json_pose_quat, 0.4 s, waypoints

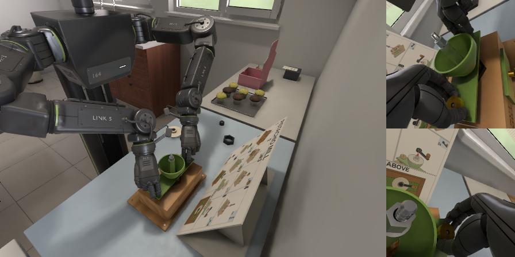R 518 -201 118, 0 0 -100, 77 -64 0, 20, tips 12 22 104, 20 55 105, 5 55 104, -8 35 47, -18 35 43. L 517 -43 117, 0 -1 -100, -62 78 -1, 17, tips 20 -23 104, 20 -53 105, 5 -53 105, -8 -34 48, -18 -35 43. Base. Camera 771 -409 591, -42 67 -62, 83 56 4
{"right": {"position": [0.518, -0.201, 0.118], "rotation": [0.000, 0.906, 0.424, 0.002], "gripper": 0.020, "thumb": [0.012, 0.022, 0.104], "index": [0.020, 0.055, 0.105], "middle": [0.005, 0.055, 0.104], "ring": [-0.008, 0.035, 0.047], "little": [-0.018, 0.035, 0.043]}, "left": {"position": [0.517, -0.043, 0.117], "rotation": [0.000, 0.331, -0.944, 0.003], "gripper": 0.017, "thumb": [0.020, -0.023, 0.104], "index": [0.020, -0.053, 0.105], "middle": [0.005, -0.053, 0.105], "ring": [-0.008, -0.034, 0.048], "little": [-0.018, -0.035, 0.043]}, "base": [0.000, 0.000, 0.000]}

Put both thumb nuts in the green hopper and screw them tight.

{"right": {"position": [0.519, -0.202, 0.119], "rotation": [0.003, 0.908, 0.418, -0.002], "gripper": 0.019, "thumb": [0.012, 0.021, 0.105], "ring": [-0.008, 0.035, 0.048]}, "left": {"position": [0.518, -0.041, 0.117], "rotation": [0.001, 0.326, -0.945, 0.003], "thumb": [0.020, -0.022, 0.104], "index": [0.019, -0.053, 0.106]}}
